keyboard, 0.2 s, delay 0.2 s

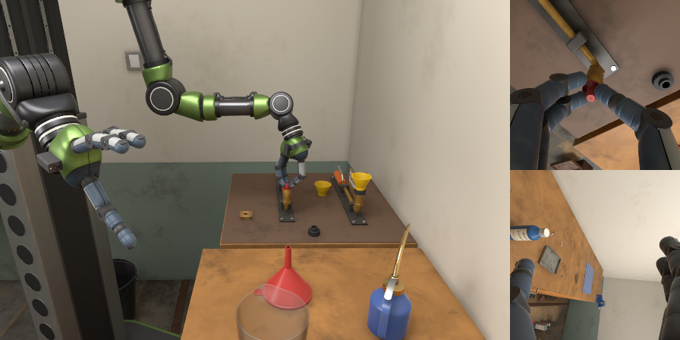R -163 198 414, 76 24 -60, 19 -97 -15, 126, tips 0 -75 146, 12 74 147, -12 74 147. L 102 463 1031, -10 99 3, 70 9 -71, 6, tips 0 8 144, 12 -17 147, -12 -14 147. Base. Camera 582, 0 38 93, 100 1 0

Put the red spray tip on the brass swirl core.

L> z7 thumb 0 3 0 index 0 -3 0 middle 0 -3 -1
